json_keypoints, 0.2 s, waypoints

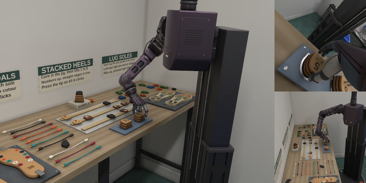R 168 -309 47, 0 0 -100, -76 65 0, 62, tips 12 1 104, 20 76 105, 5 77 106, -8 34 52, -18 33 48. Base. Camera 363 1028 601, -12 -95 -30, -99 11 5
{"arm": {"points": [168.7, -309.6, 167.4, 199.7, -335.9, 47.2, 137.3, -282.0, 47.6], "thumb": [12.4, 1.5, 104.5], "index": [20.2, 76.3, 105.3], "middle": [5.3, 76.8, 105.6], "ring": [-8.2, 34.0, 51.6], "little": [-17.9, 33.0, 47.6]}, "base": [0.0, 0.0, 0.000]}

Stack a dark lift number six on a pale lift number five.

{"arm": {"points": [169.1, -309.8, 171.1, 199.7, -335.9, 50.9, 138.0, -282.6, 51.3], "thumb": [12.4, 1.9, 104.5], "index": [20.1, 76.5, 105.3], "middle": [5.3, 75.8, 105.6], "ring": [-8.2, 33.8, 53.3], "little": [-18.0, 32.9, 48.8]}, "base": [0.0, 0.1, 0.000]}
